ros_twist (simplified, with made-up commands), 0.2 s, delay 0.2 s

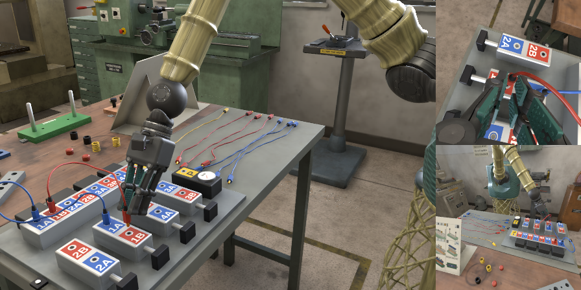R 763 -442 114, 52 18 -84, 32 -95 0, 14. Camera 1036 171 548, -57 -71 -42, -77 63 -1

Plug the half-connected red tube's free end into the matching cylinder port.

twist: {linear: {x: -0.003, y: -0.004, z: -0.038}, angular: {x: 0.00, y: 0.00, z: 0.00}}
gripper: {position: 0.000}
